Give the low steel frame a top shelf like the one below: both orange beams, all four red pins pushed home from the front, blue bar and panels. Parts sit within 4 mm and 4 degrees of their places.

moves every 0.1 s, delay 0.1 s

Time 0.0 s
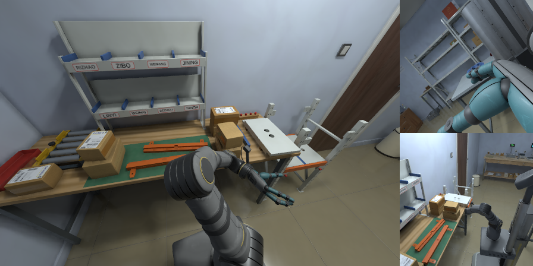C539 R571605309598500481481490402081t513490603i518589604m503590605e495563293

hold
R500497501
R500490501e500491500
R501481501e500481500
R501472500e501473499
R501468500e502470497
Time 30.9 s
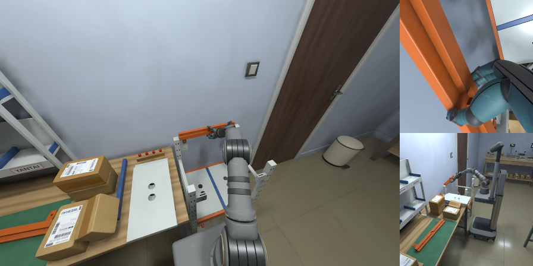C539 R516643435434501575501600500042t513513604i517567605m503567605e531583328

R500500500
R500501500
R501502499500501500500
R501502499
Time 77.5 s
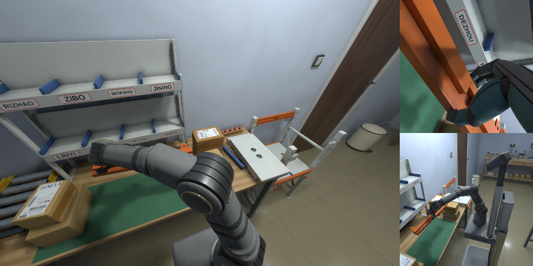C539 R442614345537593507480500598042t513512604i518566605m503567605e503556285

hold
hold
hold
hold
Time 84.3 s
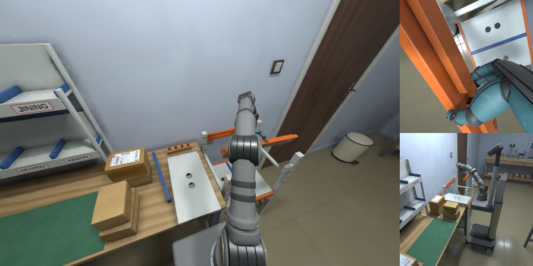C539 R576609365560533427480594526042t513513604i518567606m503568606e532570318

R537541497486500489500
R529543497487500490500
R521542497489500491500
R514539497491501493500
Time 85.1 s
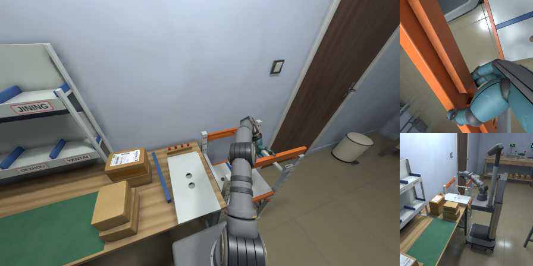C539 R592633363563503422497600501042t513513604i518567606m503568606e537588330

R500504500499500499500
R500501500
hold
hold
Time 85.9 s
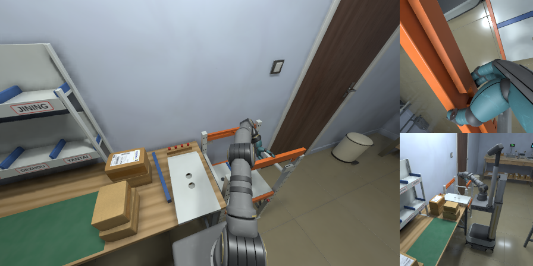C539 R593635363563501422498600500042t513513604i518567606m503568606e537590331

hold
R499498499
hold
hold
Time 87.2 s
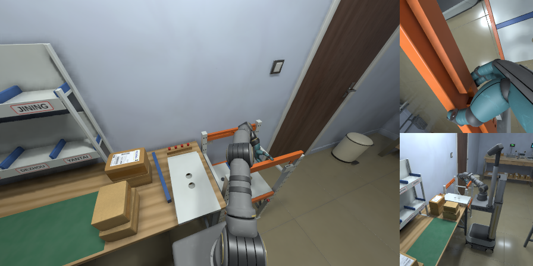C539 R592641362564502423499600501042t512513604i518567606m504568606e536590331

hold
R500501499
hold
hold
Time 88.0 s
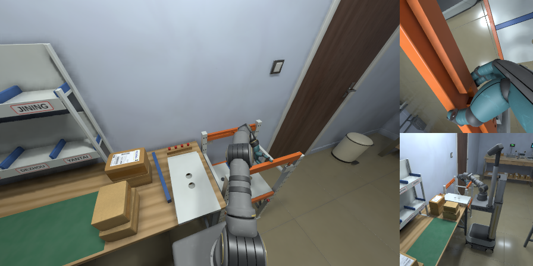C539 R592643362564502423499600502042t512513604i518567606m504568606e536591331

R500501500
R500501500
R500502500
R499504500500499500500
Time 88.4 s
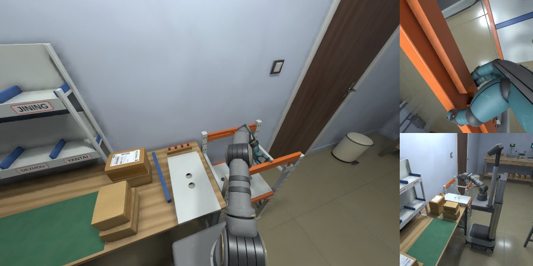C539 R592644362565501424500600502042t512513604i518567606m504568606e536591331

R499506500
R499508500
R500508500
Rt503525494
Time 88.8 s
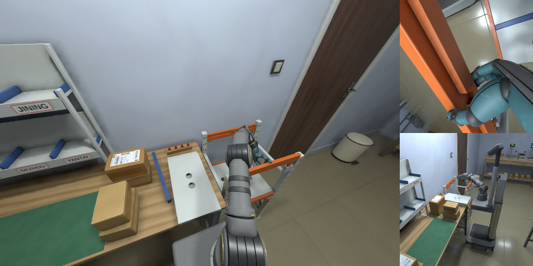C539 R592647362565501424500600502042t512513604i518567606m504568606e536592332

hold
hold
hold
R500508499
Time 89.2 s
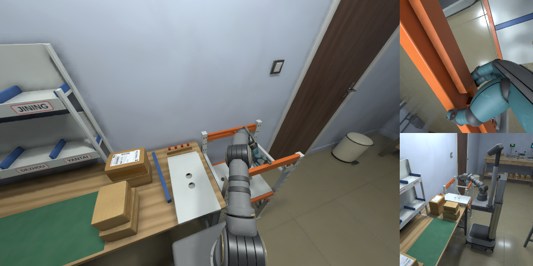C539 R592648363565501424500600502042t513513604i518567606m504568606e536593332

R500517499
R500525500
R500524500
R500519500
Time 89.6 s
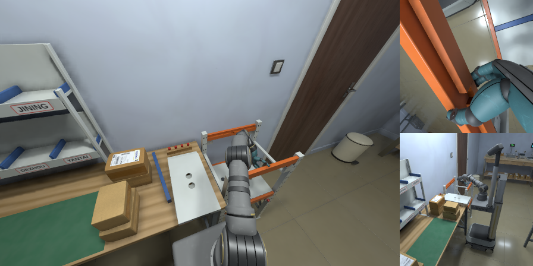C539 R592654362565501424500600502042t513513604i518567606m504568606e536596333

R500514499
hold
R500503500
hold
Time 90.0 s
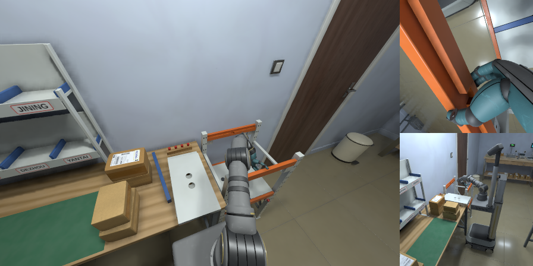C539 R592659362565501424500600501042t513512604i518567605m504568606e536599334

R500500500
hold
R500501500t502520496i499487498m500492498
Rt501507499i500496499m500497499
Rt500499500i500501500m500501500
R500500499i500502500m500502500
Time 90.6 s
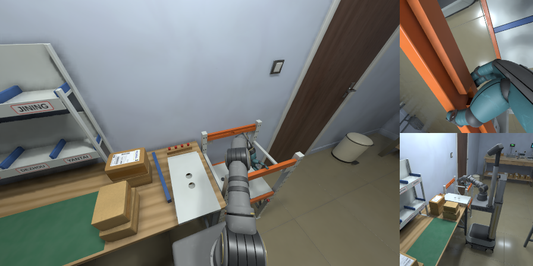C539 R592659363565501424500600501043t513511604i518566605m504567605e537600334

Rt500499500i500502500m500503500
Rt500499500i500503500m500503500
Rt500495500i500506500m500505500
Rt501492500i500507500m500507500
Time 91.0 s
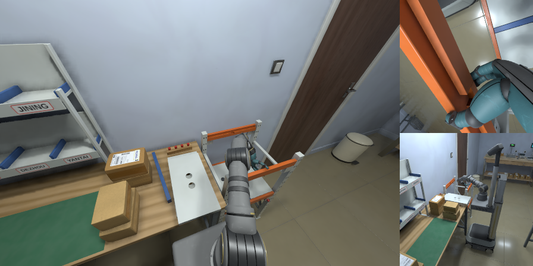C539 R592659362565501424500600501048t512508604i518569605m504570605e537599334

Rt500494500m500505500
Rt500498500
hold
hold
R491499510t500506500i500494500m500494500
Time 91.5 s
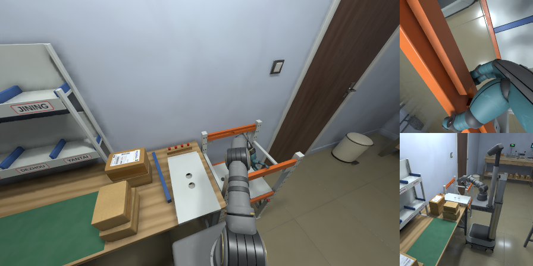C539 R592659362565501424500600502061t513502604i518576605m504576605e536599334

R482498521501500500500t500511500i500488500m500489500
R472494529505498503500t500512500i500488500m500488500
R467490531510496507500t500507500i500493500
R464488529514494511500t500507499i500495499m500498499
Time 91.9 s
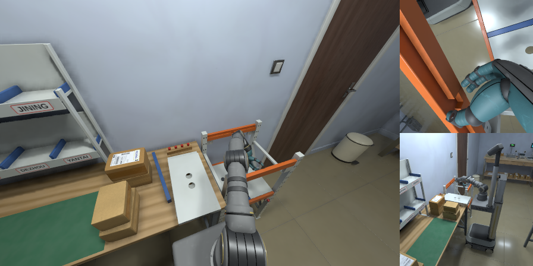C539 R586658369566504425498600505040t513513605i518565605m504565606e536603335

R462490526516493513500t500508499i500495499m500498499
R461493524516493514500t500499500i500498500m499498500
R459493523517493514500t500501500m499500500
R458494523516492514500t501515497i499491499m500495499
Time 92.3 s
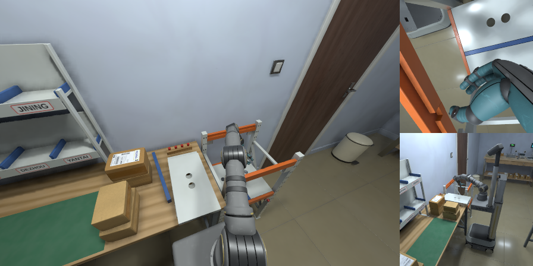C539 R573656379569527433483596522032t513517604i518561605m504562605e532596334

R456495522516492515500t500501500i500499500m500498500
R454496522516492515500t501507499i500495499m500496500
R453496522516492515500t500493502i500504501m500501501
R450495521516492515500
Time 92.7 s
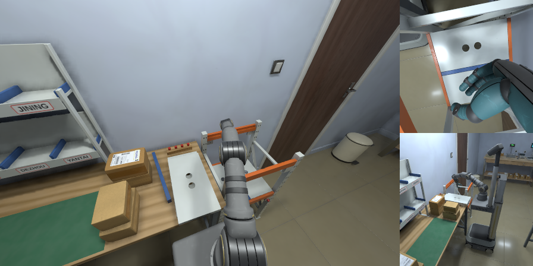C539 R558655387568551447465586537022t513523603i518557604m503559605e529587330

R448495521516491515500i500504501
R447494521516491515500
R446494521516491515500
R445494521516491515500
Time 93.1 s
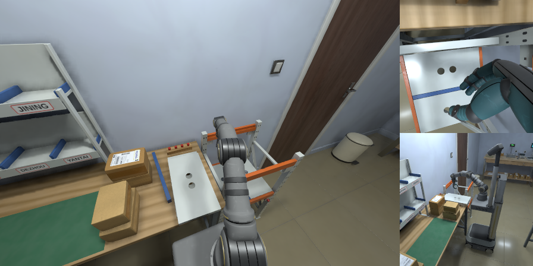C539 R540654395562570466447570547030t513518605i518560605m503561605e526580327

R443494520516491515500
R442493520516491516500
R441493521516491516500
R441493521516492515500
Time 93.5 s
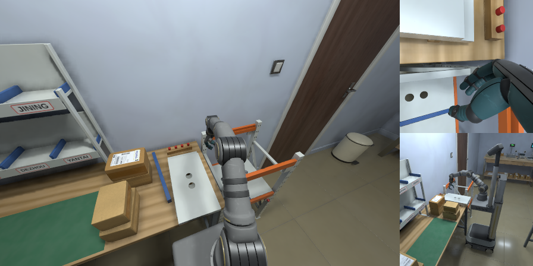C539 R520653403551585487431550552030t513518605i518561605m503561605e524577324

R440494522516492515500
R440495523517492514500
R440496524517492514500
R442499525517493514500
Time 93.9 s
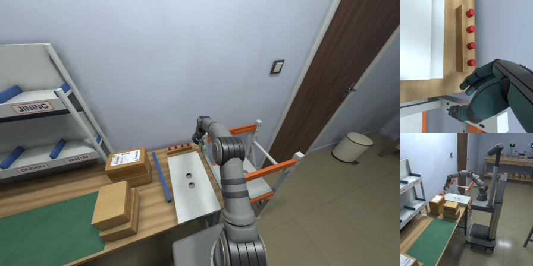C539 R499651411536593508419527552030t513518605i518561605m503561605e522576323

R446501526517494513500
R457505524515496511500
R469506521512497508500
R483505513508499505500
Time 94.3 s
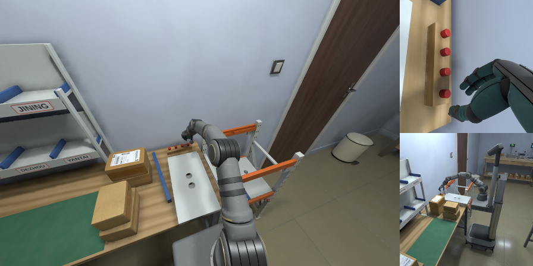C539 R481652421522594528413506550030t513518605i518561605m503561605e520581326

hold
R498501502
hold
hold
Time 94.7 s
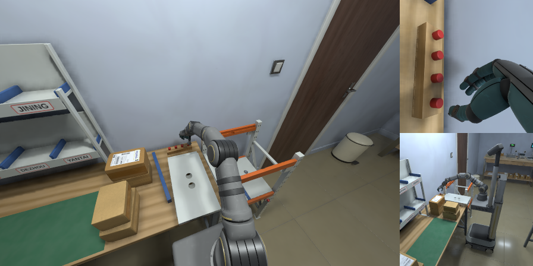C539 R478653423519593533413500550030t513518605i518561605m503561605e519583328

R502511502
R504522503500499500500
R505531505
R505531505
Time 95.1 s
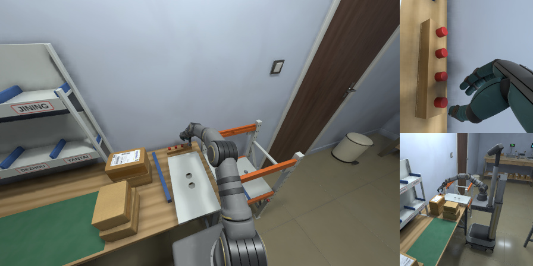C539 R479657424519593533413501549030t513518605i518561605m503561605e519585329

R504527505500500501500
R503521504
R502513502
R501506501500500500500
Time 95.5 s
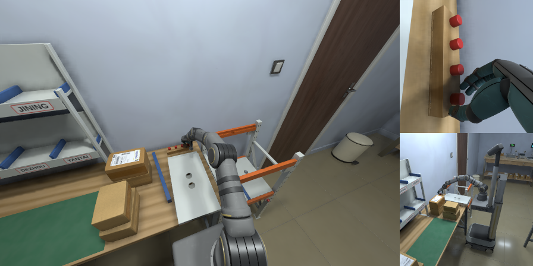C539 R480666425518593532413500549030t513518605i518561605m503561605e520591332

hold
Rt500505500i500497500m500497500
Rt500507500i500495500m500495500
Rt500507500i500494500m500495500
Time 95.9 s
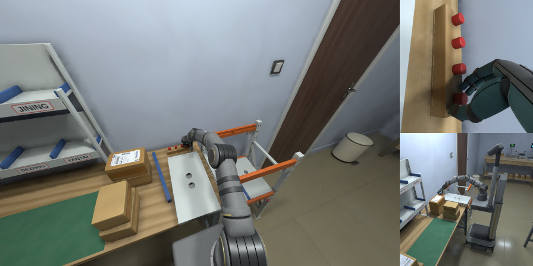C539 R480667426518593533413500549027t513520605i518560606m503559605e521592332

Rt500506500i500494500m500495500
Rt500506500i500494500m500495500
Rt499506500i500493500m500495500
Rt499501500i500493500m500495500
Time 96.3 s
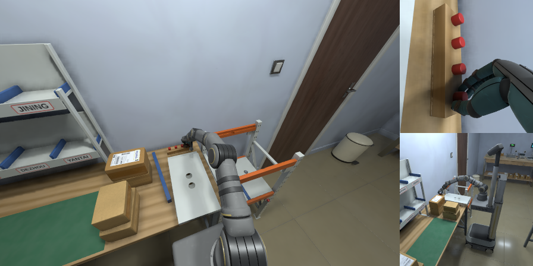C539 R480667426518593533413500549014t513527605i517555606m503553605e521592332

Rt500504499i500496499m500499500
Rt501509497i500495498m500498499
Rt501514495i500493497m500498498
Rt501514495i500492497m500497498
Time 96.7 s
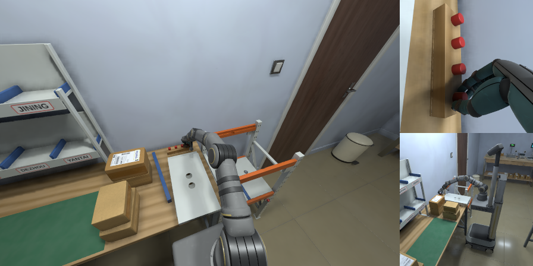C539 R480667426518593533413500549012t513528605i517553606m503552606e521592332

Ri500491497m500496498
Rt501511496
hold
hold
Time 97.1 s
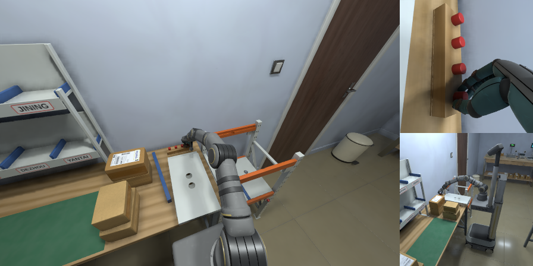C539 R480667426518593533413500549011t513529604i518553606m503552605e521592332

R500489499
R500478499
R500469499499502502500t501510497i500492498
R500470497497505504500t501508498i499494498m500497499
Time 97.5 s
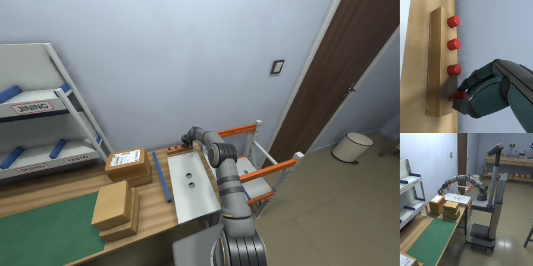C539 R480663425518593533413500549011t513529604i518553606m503552605e521591331

R501477495493509508500
R501484492490512511500
R503489491489514513500
R505492490488515514500
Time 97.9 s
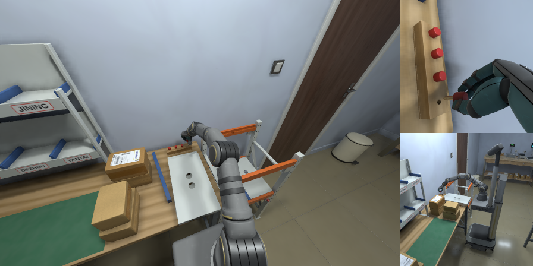C539 R480655423512596523419496558012t513528605i517553605m503552605e521586329

R506493490488516513500
R507495490488516513500
R508495490488516513500
R509496490488516513500
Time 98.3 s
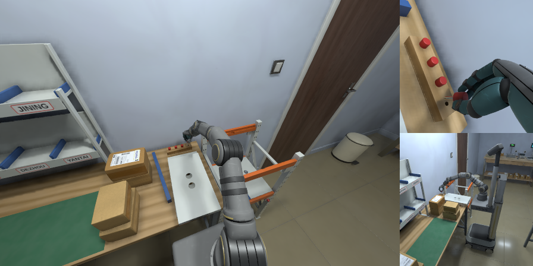C539 R481653419500600509432493573012t513528605i517553605m503552605e523583328

R509495490488517513500
R509496490488517512500
R510496491488517512500
R510497491488517512500
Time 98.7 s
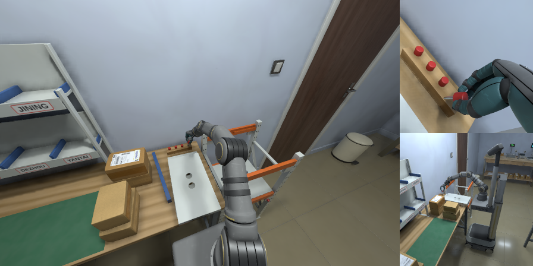C539 R483652416485599496449495586012t513528605i517553605m503552605e526580326

R510497492488516513500
R510497492488517513500
R510497492488517512500
R510497492488517512500
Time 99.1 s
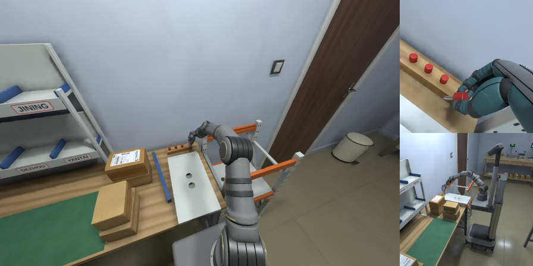C539 R486651412468594487467502594012t513528605i517553605m503552605e528577324

R510498492488517512500
R511499493488517512500
R511498494488517512500
R511498494488517512500
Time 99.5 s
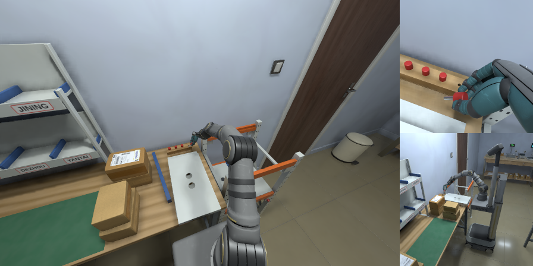C539 R489650410452586483486512598012t513528605i517553605m503552605e531575323

R511499494488517512500
R512499494488517512500
R512499495488517512500
R512499495488517512500
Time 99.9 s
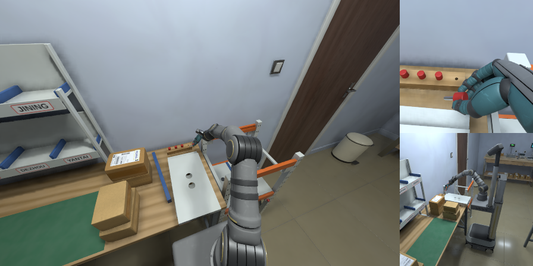C539 R492649408437576483503525597012t513528605i517553605m503552605e533573321

R512500496488517512500
R512500497489517512500
R512501497489517512500
R513501498489517512500
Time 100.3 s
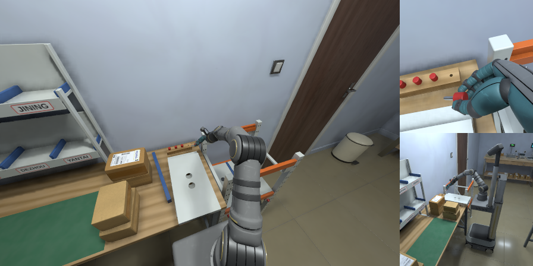C539 R496649406424563487518539590012t513528605i517553605m503552605e535572320

R513501497489517512500
R513501498489517512500
R513502498489517512500
R513503499488517512500
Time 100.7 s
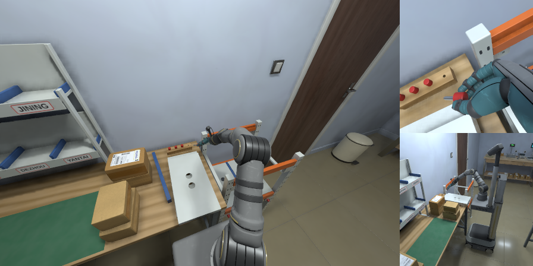C539 R500649406414551496528554580012t513528605i517553605m503552605e537571319

R514503500488517512500
R514503500489517513500
R514504500489517513500
R514505501489517513500
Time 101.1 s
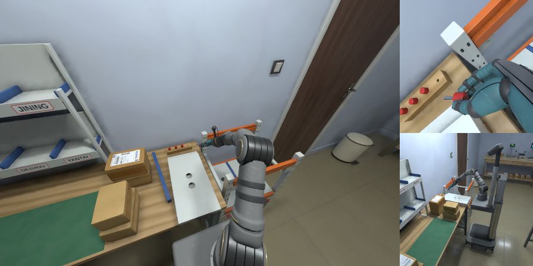C539 R504649406408538509534568565012t513528605i517553605m503552605e539571318

R514505501489517513500
R515505502489517513500
R516506502489517513500
R516508503489517513500
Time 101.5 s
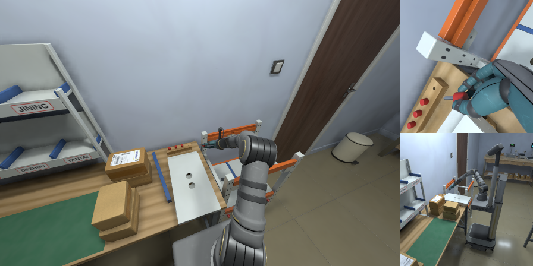C539 R509651407406525524534581548012t513528605i517553605m503552605e541572318

R515509504490517513500
R516509504490517513500
R516510505490516513500
R516511505489516514500
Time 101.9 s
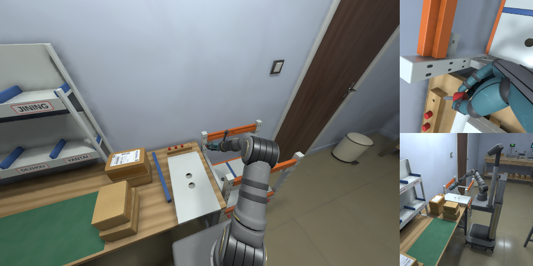C539 R515653409409514540528591531012t513528605i517553605m503552605e544574319

R516513506489516514500
R516515507490517514500
R516517509490517514500
R515519510490516514500
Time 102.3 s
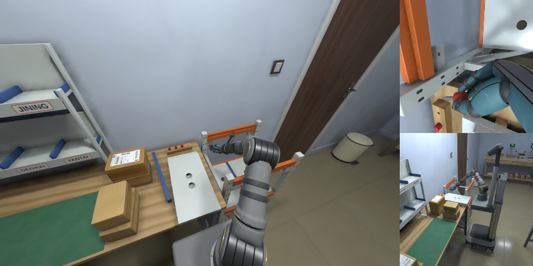C539 R520658411417506556517597515012t513528605i517553605m503552605e547577321

R515522512490516515500
R514525514490516515500t501510497
R511528517490515515500t501511497i500493498m501497499
R507529520490514515500t501512496i500492498m501496498
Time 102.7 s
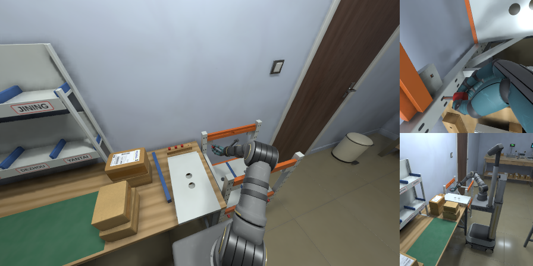C539 R526665416429499570501600502012t513528605i517553605m503552605e550584324

R502523522492512513500
R499516521494509510500
R498508515497506506500
hold
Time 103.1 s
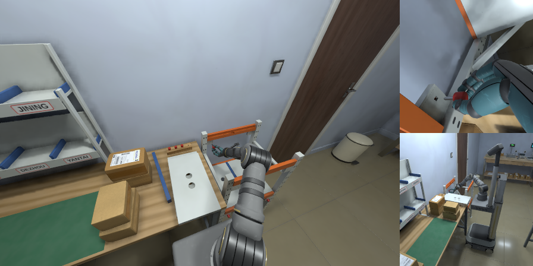C539 R527673423439496579485599494011t513528604i518553606m504552605e550594329

Rt501509498i500494498m500497499
hold
hold
R499498502500498500500
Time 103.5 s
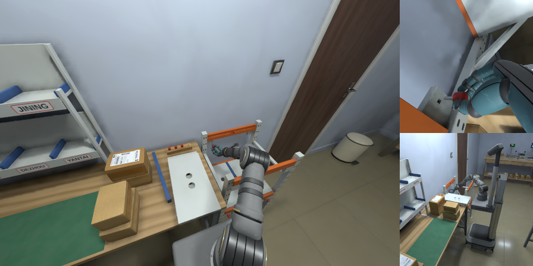C539 R527673424440496580484598493012t513528605i518553606m504552605e550596330

R498497504501496500500
R498497504
hold
hold
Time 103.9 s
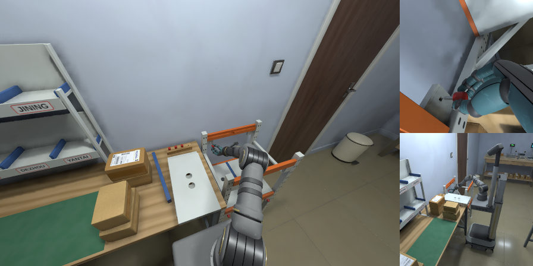C539 R526673425437495578484599494012t513528605i518553606m504552605e549597330

hold
R498499503
R497499506500499501500
R496499509
R496500510
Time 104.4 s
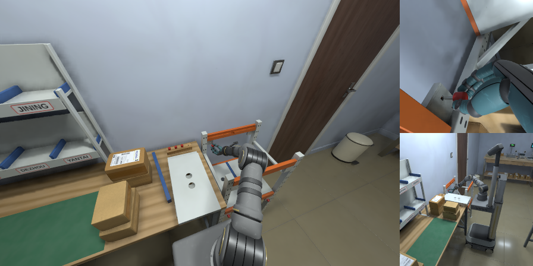C539 R526672427437495577484598494012t513528605i518553606m504552605e549598330

hold
Rt502510497
hold
hold
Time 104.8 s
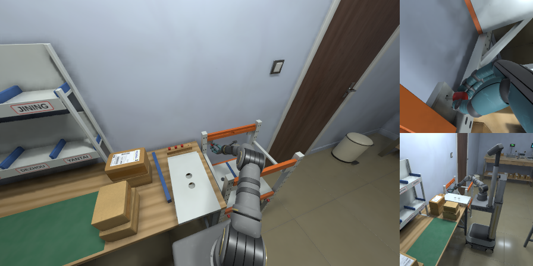C539 R525672429437494577483598493012t513528605i518553606m504552605e548600331

hold
hold
R501500501
hold
hold
